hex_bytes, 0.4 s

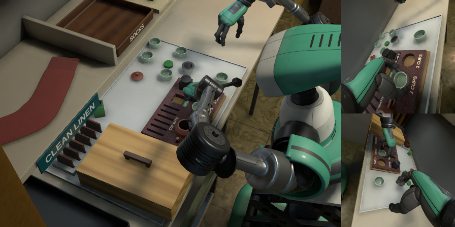R 225 907 1159, 0 100 -1, -83 0 -55, 62, tips 15 8 125, 24 85 125, 6 85 125, -10 40 66, -21 39 60. L 103 1015 914, 1 100 0, 32 0 -95, 48, tips 16 -14 125, 24 -77 125, 6 -77 125, -10 -43 56, -22 -42 51. Base. Camera 1866, 0 76 65, 100 0 0

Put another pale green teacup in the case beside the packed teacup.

8008008008008008005BA8008008008008008008008008008008008008008008007CB6F161C80080080048D8008728008007858008007827FF80282584A807821857800800800
